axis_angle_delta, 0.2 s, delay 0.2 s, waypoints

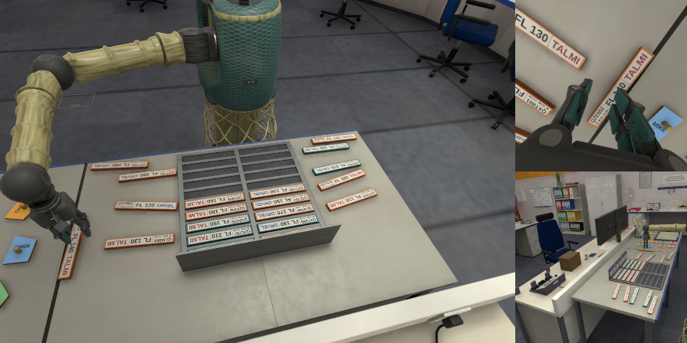R 757 -660 77, 0 1 -100, 20 -98 -1, 41. Base. Camera 1237 -272 817, -61 20 -77, 25 97 5

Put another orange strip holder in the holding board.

position: 0.6 -3.4 -2.3; rotation: -0.03 0.00 -1.00 14.6
base: 0.0 0.0 0.0
